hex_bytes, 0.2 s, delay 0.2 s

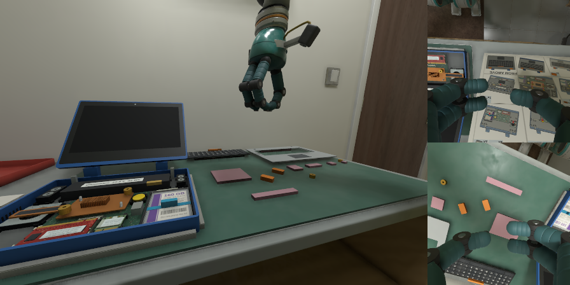R 110 -11 311, 0 100 0, -77 -1 -63, 18, tips 0 -18 130, 12 17 131, -12 17 130. L -400 -85 84, -1 100 0, -97 -1 -25, 24, tips 0 22 129, 12 -20 131, -12 -20 130. Base. Camera 163, 0 18 98, 100 0 0

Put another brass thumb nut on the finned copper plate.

835644982814806B84DC2800800800800800800800800800800800800800800800CE9800800800800800800800800800800800800
